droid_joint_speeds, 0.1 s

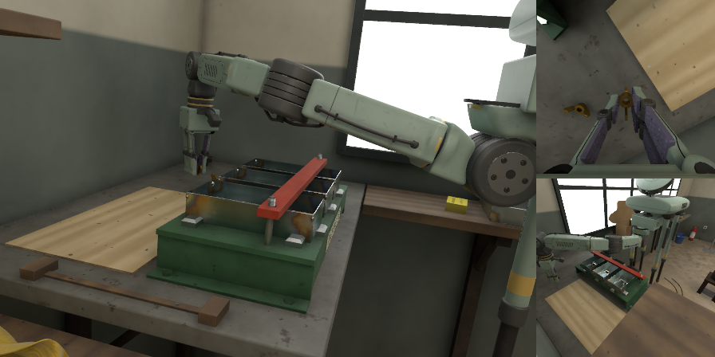R joints -11 105 95 57 -105 -93 -10, 852 -198 61, 1 0 -100, 59 81 0, 19. Torso joints 617. Base. Camera 405 762 289, 25 -94 -23, -96 -28 9

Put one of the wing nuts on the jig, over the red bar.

[-0.44, 0.37, -0.28, 0.93, -0.29, -0.11, -0.15, 0.93, -0.019, 0.000, 0.000, 0.00]
